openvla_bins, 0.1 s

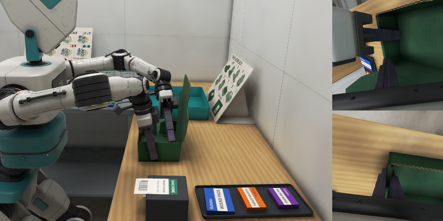R -44 159 1168, 19 93 33, -4 -33 94, 9. L 20 102 1167, 15 90 -41, -4 42 91, 0. Camera 564, 3 -94 -33

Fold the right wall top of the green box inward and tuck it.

128 128 128 129 128 128 0 128 111 125 128 128 128 0
